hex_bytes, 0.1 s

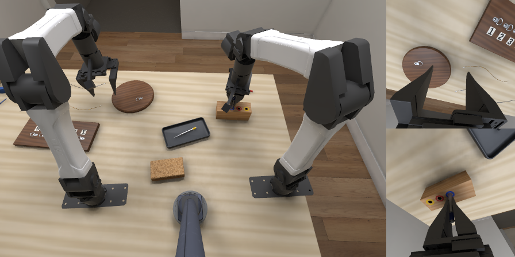R 147 549 446, 5 99 16, -96 0 29, 8. L -326 519 474, 0 100 -5, -99 0 -10, 75. Camera 630, 0 85 53, 100 0 0

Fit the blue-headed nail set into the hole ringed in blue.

7EE7FF8167FE816800FFF800800800800800800000
